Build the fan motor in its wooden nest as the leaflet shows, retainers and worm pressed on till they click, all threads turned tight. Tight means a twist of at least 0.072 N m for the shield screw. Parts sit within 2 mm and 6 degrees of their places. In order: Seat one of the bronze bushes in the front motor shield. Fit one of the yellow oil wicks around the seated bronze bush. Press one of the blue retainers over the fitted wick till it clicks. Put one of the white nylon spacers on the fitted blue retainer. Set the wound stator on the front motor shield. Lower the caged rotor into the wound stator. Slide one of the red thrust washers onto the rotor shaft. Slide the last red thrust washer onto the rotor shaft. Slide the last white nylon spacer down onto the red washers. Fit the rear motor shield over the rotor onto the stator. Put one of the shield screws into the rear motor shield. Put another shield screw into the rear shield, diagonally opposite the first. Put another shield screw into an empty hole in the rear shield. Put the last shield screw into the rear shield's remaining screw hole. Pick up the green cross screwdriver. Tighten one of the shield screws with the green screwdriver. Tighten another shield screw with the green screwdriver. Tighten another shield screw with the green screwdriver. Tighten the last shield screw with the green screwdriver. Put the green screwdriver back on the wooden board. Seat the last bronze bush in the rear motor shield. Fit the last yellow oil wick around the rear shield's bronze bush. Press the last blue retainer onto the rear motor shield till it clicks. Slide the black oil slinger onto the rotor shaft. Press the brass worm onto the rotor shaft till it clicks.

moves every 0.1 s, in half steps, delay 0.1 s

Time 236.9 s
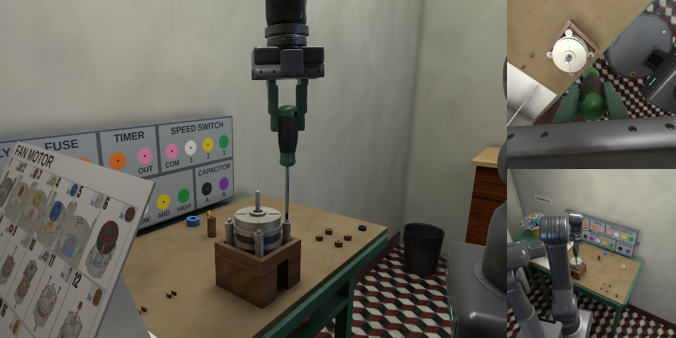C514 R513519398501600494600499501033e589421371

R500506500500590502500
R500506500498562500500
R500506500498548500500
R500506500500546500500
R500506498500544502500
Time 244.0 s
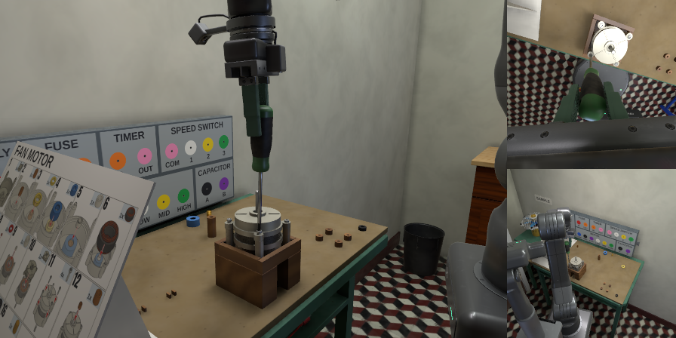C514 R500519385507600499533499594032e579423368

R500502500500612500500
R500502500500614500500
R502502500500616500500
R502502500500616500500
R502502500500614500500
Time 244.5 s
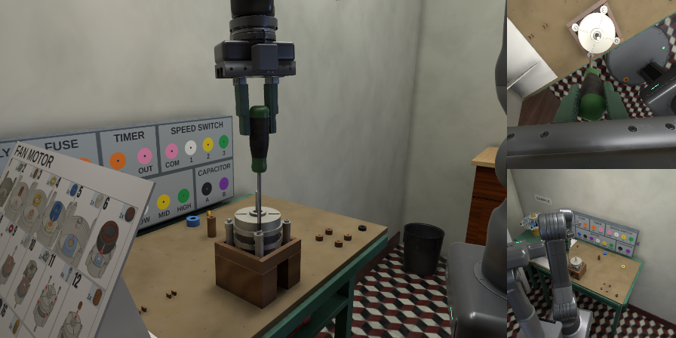C514 R500519385503600494596499528032e581423369

R500502498500614500500
R500502498500614500500
R500502500500614500500
R500502500500616502500
R500502500500616502500
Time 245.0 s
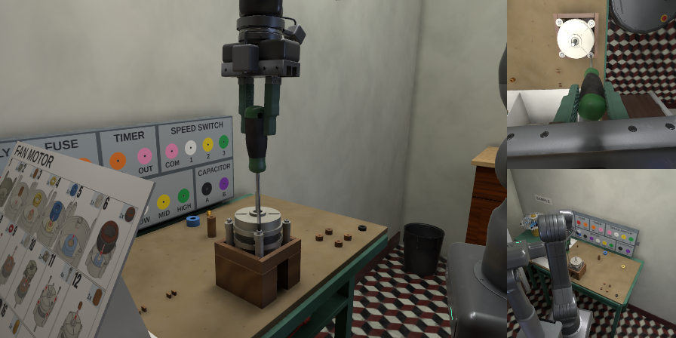C514 R500519385496600495573499432032e584422369

R500502500500614502500
R500504500500614502500
R500504500500614502500
R500504502500616502500
R500504502500616502500
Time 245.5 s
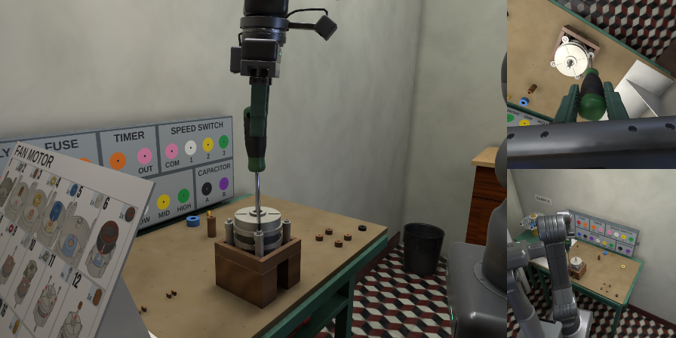C514 R500519385494600501477500403032e586422368

R500504502500614502500
R500504500500614502500
R500504500500614502500
R500504500502616502500
R502504500502616502500
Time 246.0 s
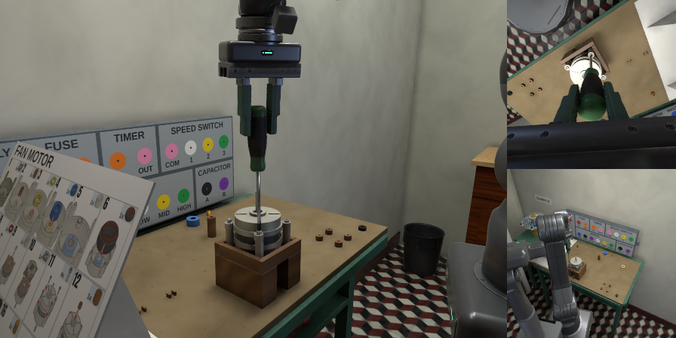C514 R500519385498600506404500471032e584422368

R502504502500614502500
R502504502500614502500
R500504502500616500500
R502502500502606500500
R502494500502562500500
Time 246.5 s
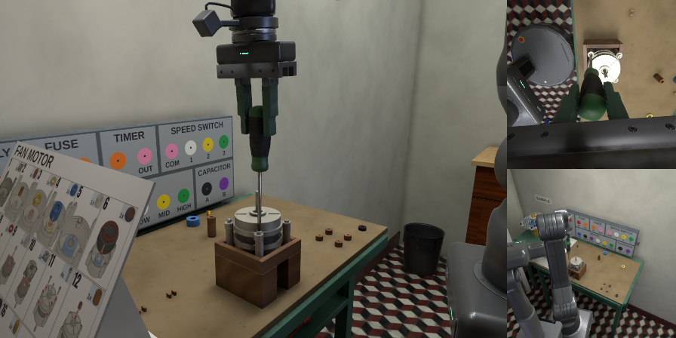C514 R500519385505600505427500569032e580423368

R502488500502510502500
R502488500500450502500
R502494500500406500500
R502498500500388498500
R500498500500384500500
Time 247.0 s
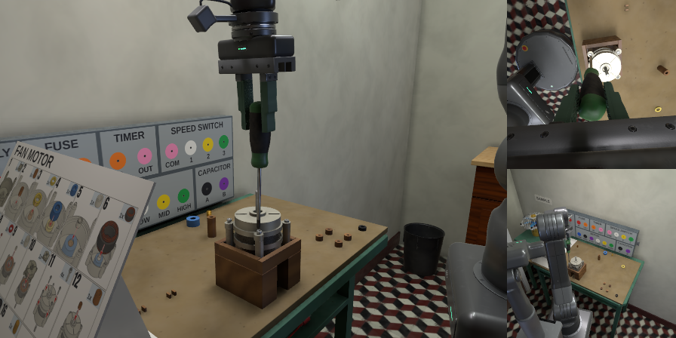C514 R500517385504600506421499562032e582423368

R500498500500384500500
R502498502500384500500
R502498500500384498500
R502498500498384500500
R502500500498384500500
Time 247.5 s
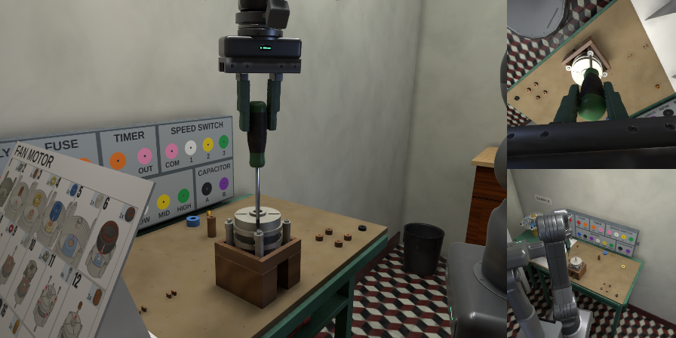C514 R500517385497600507408499461032e586422368

R502500500500384500500
R500498500500384500500
R500498500500384500500
R502498500500382500500
R502500498500382500500
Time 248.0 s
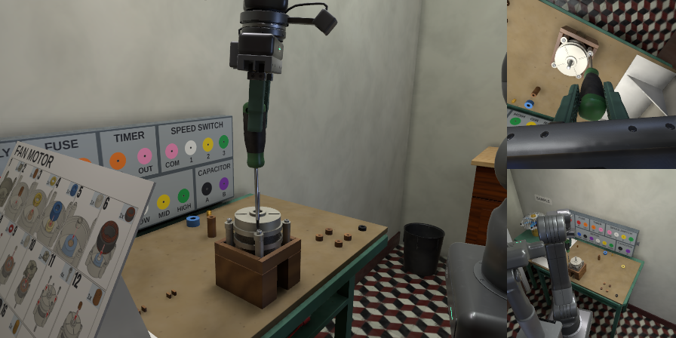C514 R500517385493600500490499400032e587422368

R502498500500384500500
R502498500500384500500
R502498500500382500500
R502500500500382500500
R502500500500384500500
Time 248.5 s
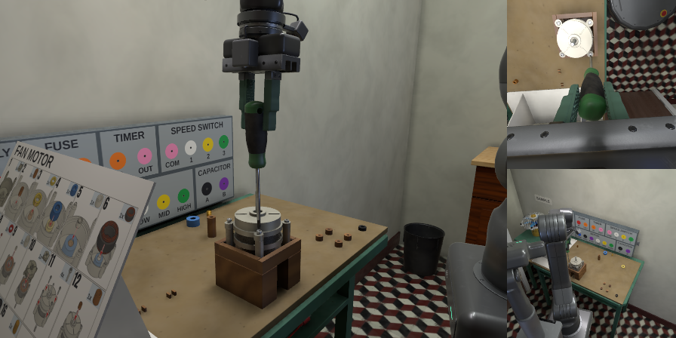C514 R500517385497600493583499445032e585422369

R502498500500384500500
R502498500500384500500
R502500500500392500500
R502508500500430500500
R502514500
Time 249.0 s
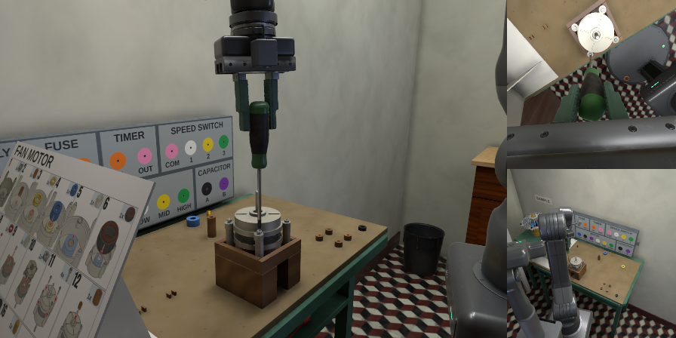C514 R500517385504600494589499545032e581423369

R502510500
R502502500500500500500
hold
hold
R502504500500550500500
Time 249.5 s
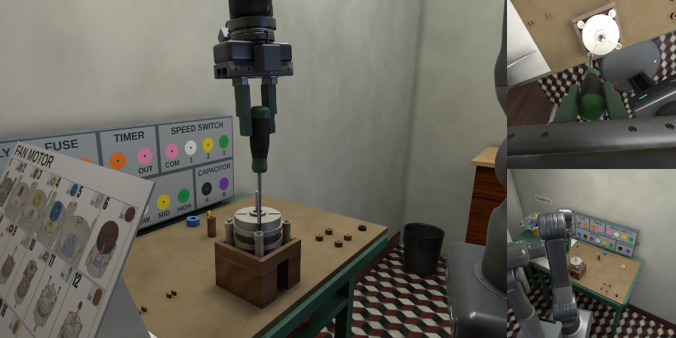C514 R500519385505600495583499556032e580423369

R502504500500598500500
R502504500500618500500
R502504500500620500500
R502504500500620500500
R500504500500620500500
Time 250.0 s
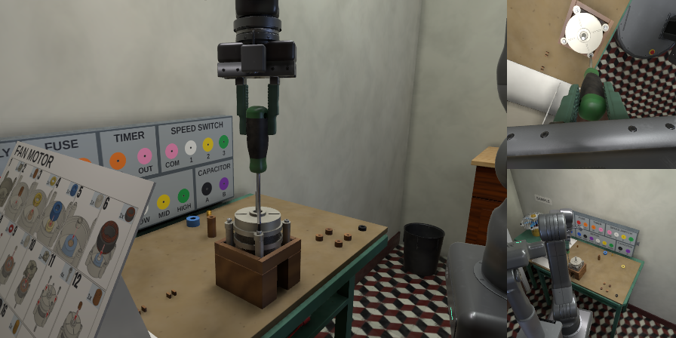C514 R500519385499600493596499471032e582422369

R500506500500620500500
R500506500500620500500
R500506500500620500500
R500506500500620502500
R502506500500620502500
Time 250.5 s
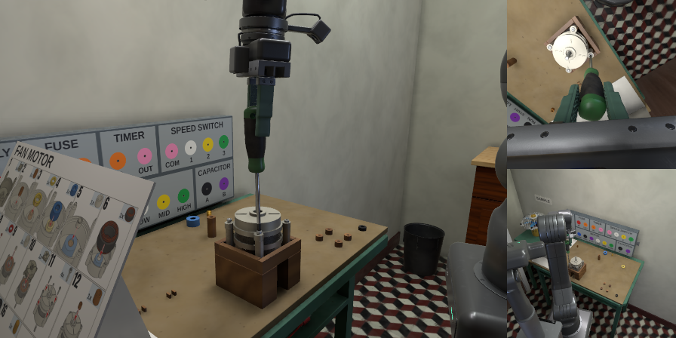C514 R500519385494600498519499402032e585422369

R500506500500620502500
R500506502500620502500
R500506502500620502500
R500506502500620502500
R500506502500620502500
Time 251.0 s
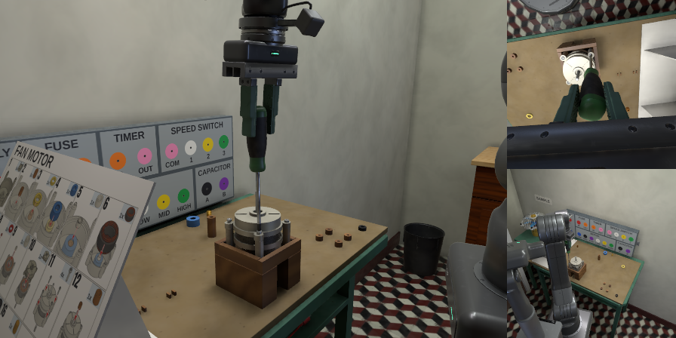C514 R500519385495600505422500438032e586422368

R500506500500620502500
R500506500502620502500
R502506500502620502500
R502506502502622502500
R502506502500622502500
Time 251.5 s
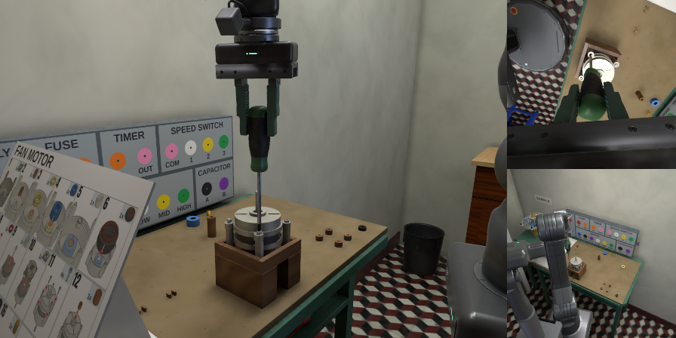C514 R500519385502600507408499540032e582423367

R500504502502612502500
R500496500502566500500
R500490500502510500500
R502488502500450502500
R504494501500408502500
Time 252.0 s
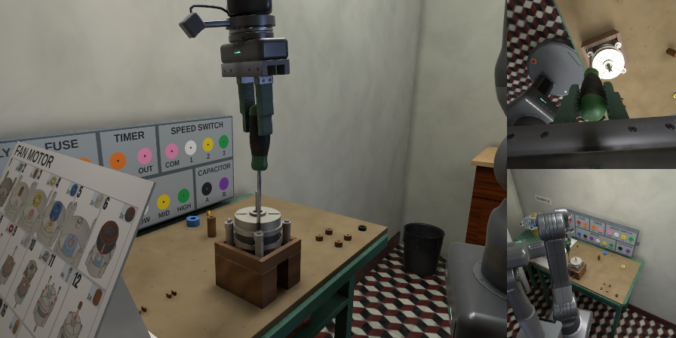C514 R500518385506600505442499581032e580423368

R502498500500388500500
R500498500500384500500
R502498500500384500500
R502498500500384500500
R500498500500384498500
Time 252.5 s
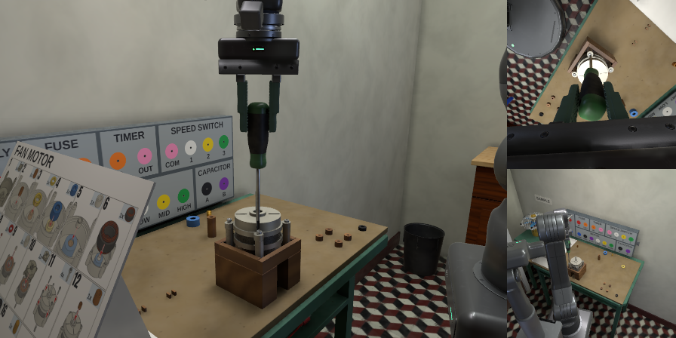C514 R500517385498600507400499492032e584422368

R500500500500384498500
R502500500498384500500
R502498500498382500500
R502498500500382500500
R502500500500384500500
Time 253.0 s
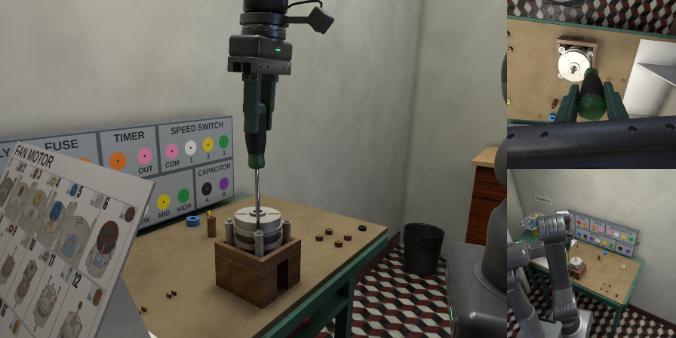C514 R500517385493600501460499408032e587422368

R502500500500384500500
R502498500500384500500
R502498500500384500500
R502498500500382500500
R502498500500382500500
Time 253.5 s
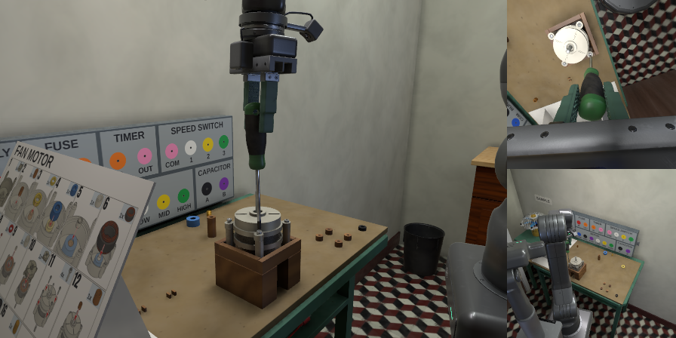C514 R500517385495600495561499421032e586422369

R502500500500384500500
R502500500500384500500
R502498500500384500500
R502498500500382500500
R502500500500390500500
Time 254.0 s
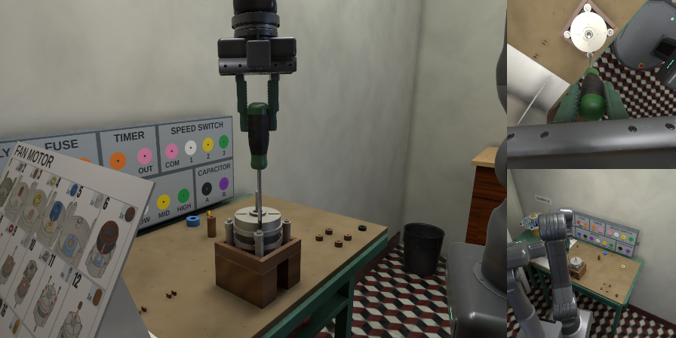C514 R500517385503600494599498517032e582423369

R502508500500432500500
R502514500500474500500
R502510500
R502506500500500500500
hold
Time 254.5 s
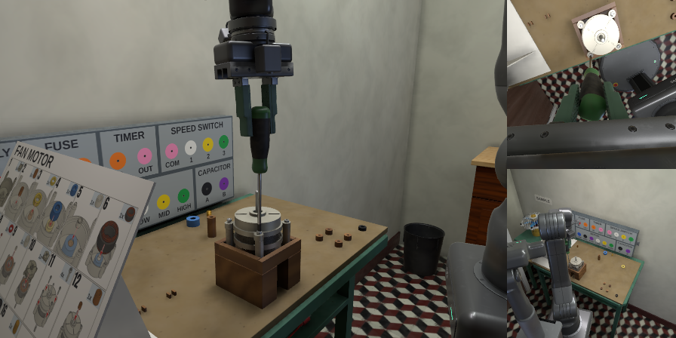C514 R500519385505600495583499556032e580423369

hold
R502506500500550500500
R502506500500598500500
R500506500500618500500
R500506500500620500500
R500506500500620500500
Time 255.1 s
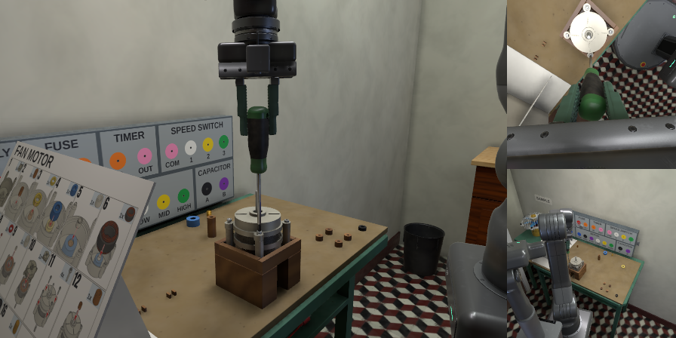C514 R500519385501600493600499493032e581423369

R500506500500620500500
R500506500500620500500
R500506500500620500500
R500506500500620502500
R500506500500620502500
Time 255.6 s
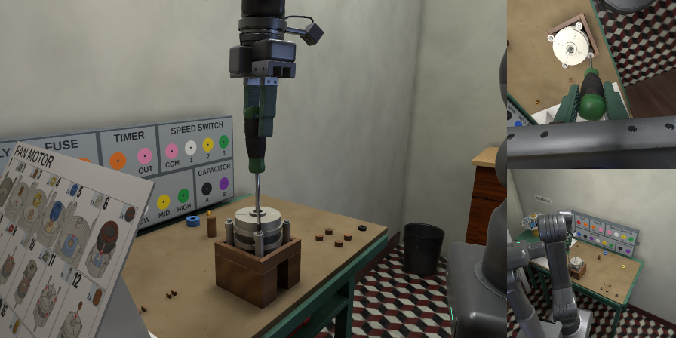C514 R500519385495600496540499408032e585422369

R500506500500620502500
R500506500500620502500
R500506500500622502500
R500506502500622502500
R500506502500620502500
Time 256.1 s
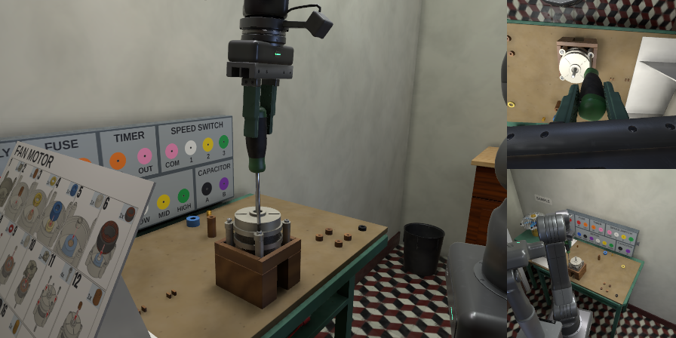C514 R500519385494600504437500422032e586422368

R500506502500620502500
R500506500500620502500
R500506500502620502500
R502506500502620502500
R502506502502620502500
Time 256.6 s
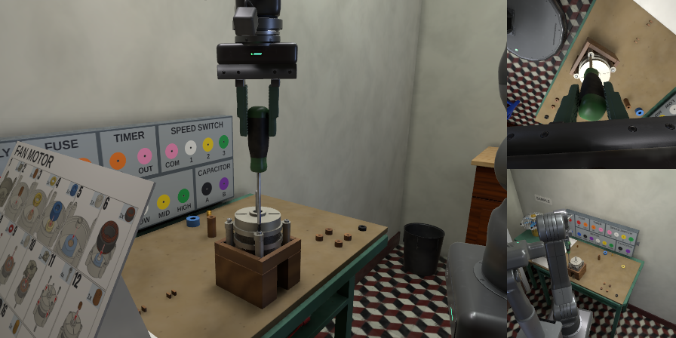C514 R500519385501600507402500520032e583422367

R502506502502620502500
R500504502502612502500
R502498502502568502500
R500490502502512502500
R502488502502450502500
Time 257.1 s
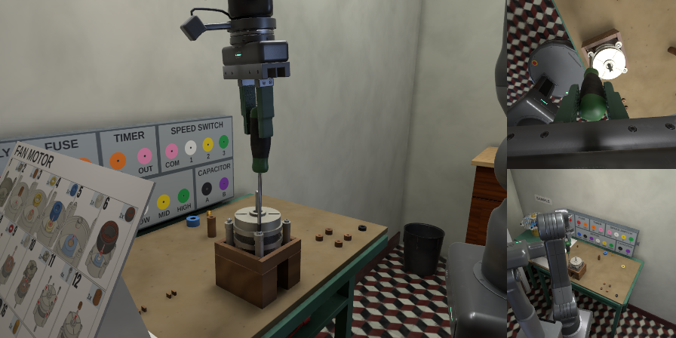C514 R500519385506600504448499585032e580423368

R502492500500406500500
R502498500500388500500
R500500500500384500500
R502500500500384500500
R502498500500384500500
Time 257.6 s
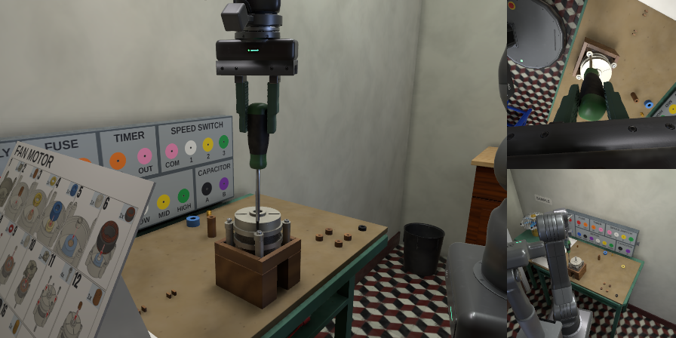C514 R500518385499600507401498513032e584422368

R500498500500384500500
R502498500500384498500
R502500500500384498500
R502500500500384500500
R500498500500382500500
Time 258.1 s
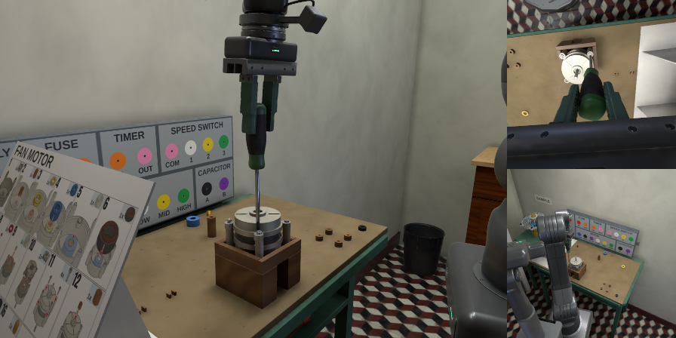C514 R500518385494600503441499419032e587422368

R500498500500382500500
R500498500500384498500
R502500500500384498500
R502500500500384500500
R502498500500384500500
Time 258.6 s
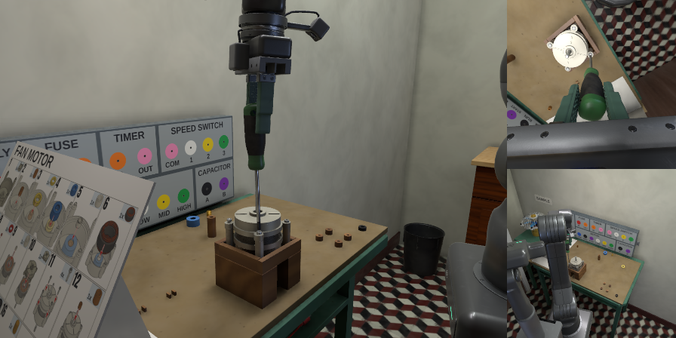C514 R500518385495600496543499410032e586422369

R502498500500382500500
R502500500500382500500
R502500500500384500500
R502498500500384500500
R504498499500382500500
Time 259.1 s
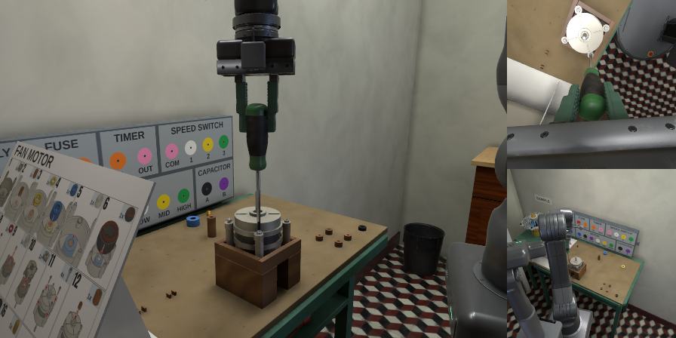C514 R500518385501600493600499495032e582422369

R502500500500390500500
R502506500500432500500
R502514500500474500500
R502510500
hold
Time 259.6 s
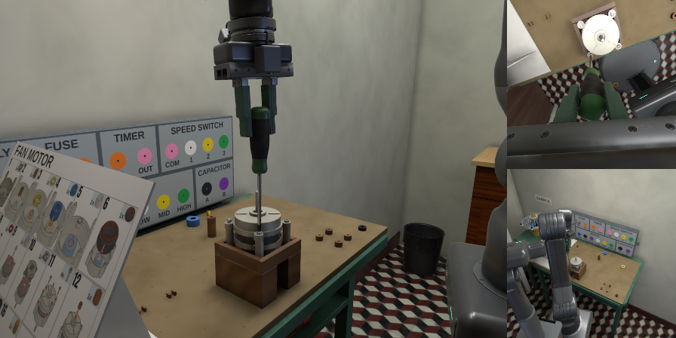C514 R500519385505600495583499556032e580423369

hold
R502506500500550500500
R502506500500598500500
R502506500500618500500
R500506500500620500500
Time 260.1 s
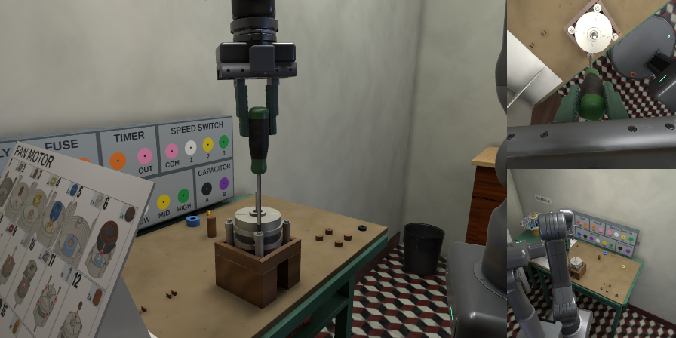C514 R500519385502600493599499515032e581423369

R500506500500620500500
R500506500500620500500
R500506500500620500500
R500506500500620500500
R500506500500620502500
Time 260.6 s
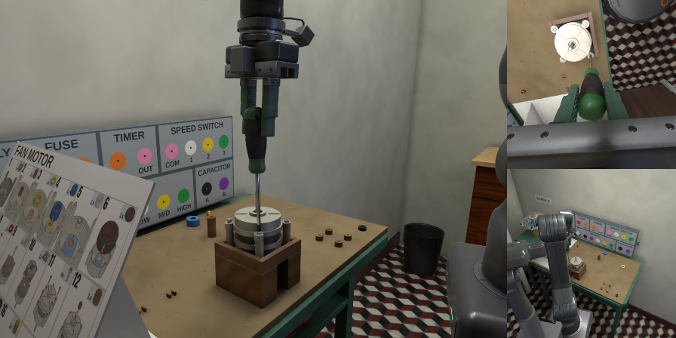C514 R500519385496600495559499419032e584422369

R500506500500620502500
R500506500498622502500
R500506502498620502500
R500506500500620502500
R498506500500620502500
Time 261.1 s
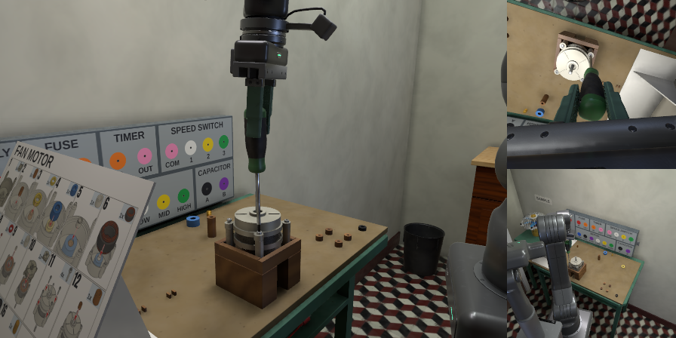C514 R500519385494600502456499410032e586422368

R500506500500620502500
R500506502499620504500
R500506502499620504500
R500506502502620502500
R498506500502622502500
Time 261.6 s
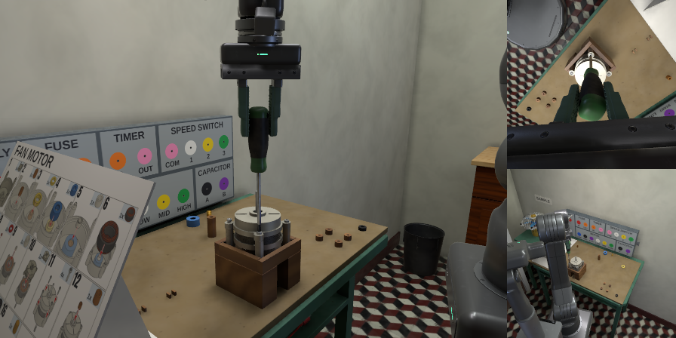C514 R500519385499600507400499498032e584422368

R500506500502622502500
R500506502502620502500
R500504502502610502500
R502498502502566502500
R502490502502512502500
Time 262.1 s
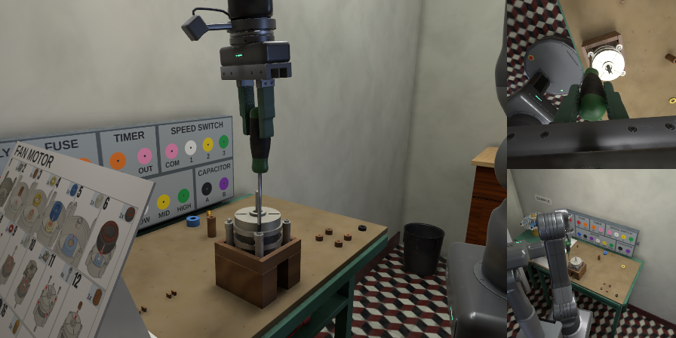C514 R500519385506600504446500584032e580423368

R502488502502452502500
R500494500502408502500
R500498500500388500500
R502498500500384500500
R502498500500384500500
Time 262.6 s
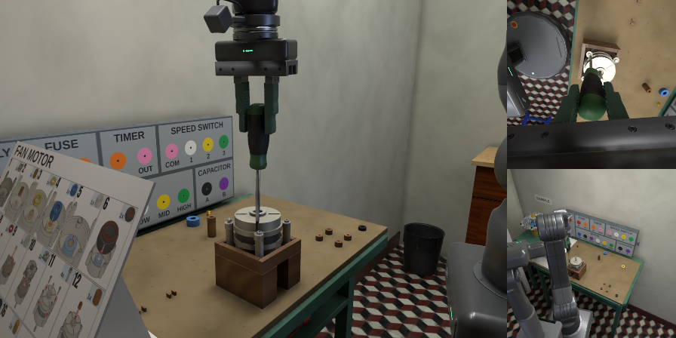C514 R500518385501600507406498535032e582422368

R502498500500384500500
R500500500500382498500
R502500500500382498500
R502500500498384500500
R502498500498384500500
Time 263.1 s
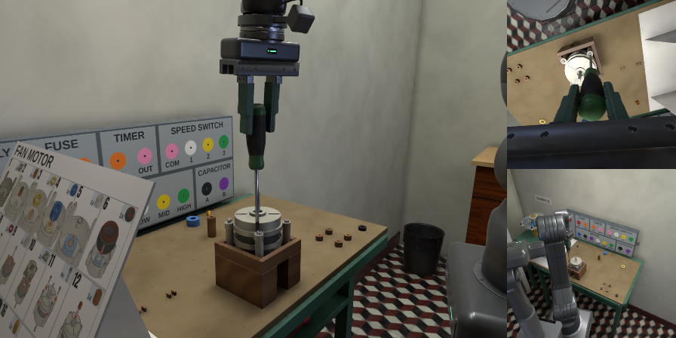C514 R500518385494600504425499433032e586422368

R500498500500384500500
R500498500500384500500
R502500500500384500500
R502500500500382500500
R502498500500382500500
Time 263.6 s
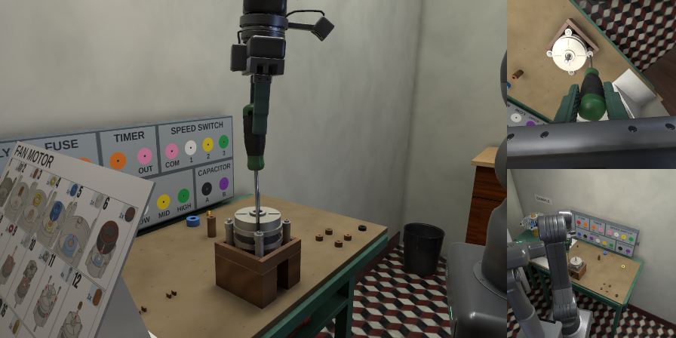C514 R500518385494600497523498403032e586422369

R502498500500384500500
R502498500500384500500
R502500498500382500500
R502500500500382500500
R502498500500384500500
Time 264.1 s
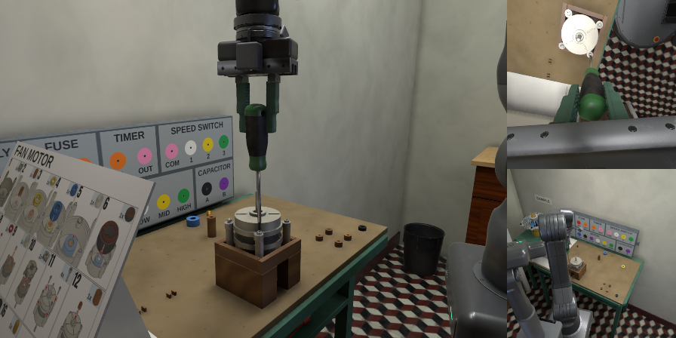C514 R500518385500600493597498475032e583422369

R502498500500384500500
R502500500500392500500
R502508500500432500500
R502514500500474502500
hold
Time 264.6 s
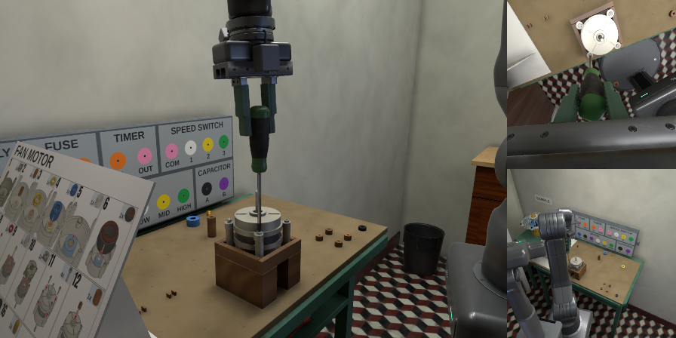C514 R500519385506600495584498555032e579423369

hold
hold
R502506500500548500500
R502506500502598500500
R502506500502618500500
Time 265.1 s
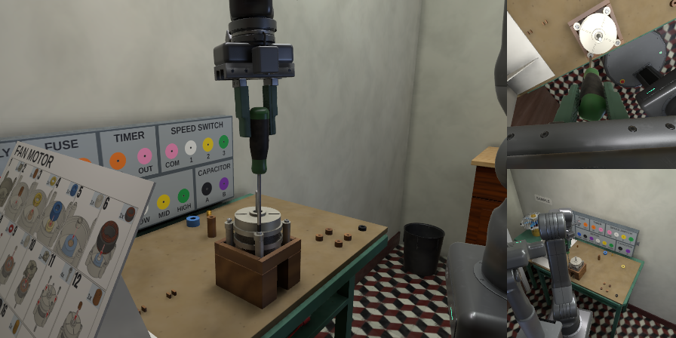C514 R500519385504600494594499535032e580423369

R500506500500620500500
R500506500500620500500
R500506500500620500500
R500506500500620500500
R500506500500620500500
